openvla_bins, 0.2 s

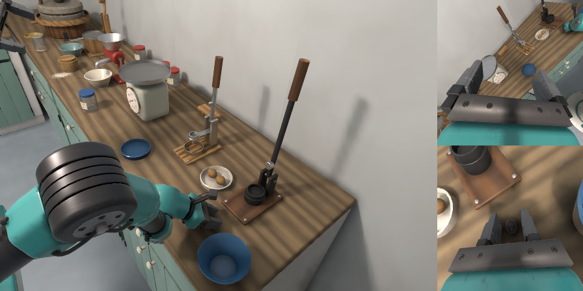R -14 226 869, 73 39 56, 23 63 -74, 38. L -524 -310 750, 87 19 46, -10 97 -22, 94. Camera 747, 6 -77 -63

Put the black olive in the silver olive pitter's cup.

128 128 128 128 128 128 39 128 128 128 128 128 128 255
